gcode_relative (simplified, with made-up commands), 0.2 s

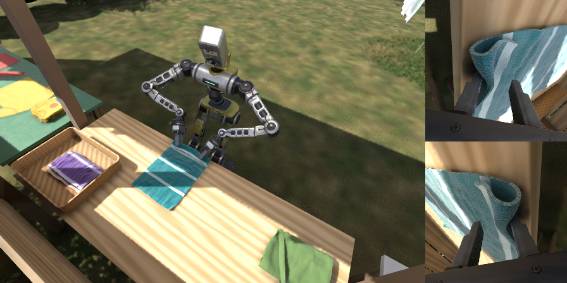R 421 -45 835, 63 32 -71, -75 2 -66, 38. L 427 148 835, 62 -33 -71, 75 -2 66, 38. Base. Camera 1137 570 1936, -59 -30 -75, -51 86 6

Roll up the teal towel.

T1 G91 G1 X0.1 Y-0.2 Z-2.0 A0.1 B2.4 C0.0 S32.5
T2 G91 G1 X0.1 Y-0.1 Z-1.3 A0.1 B2.5 C0.0 S32.6
